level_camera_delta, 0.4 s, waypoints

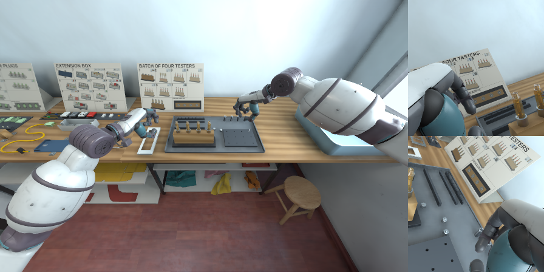R 202 427 555, -1 100 1, -64 -1 77, 4, tips 24 40 133, 26 76 135, 9 54 93. L -218 411 471, 40 80 45, -7 52 -85, 10, tips 24 -36 133, 26 -80 135, 9 -54 92. Base. Head 0 45. Camera 545, 0 71 71, 100 0 0

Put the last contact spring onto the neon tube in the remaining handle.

R560558514500500500499t500501500i501499500m500500500 L500500500t500500500m499500500 B500500500
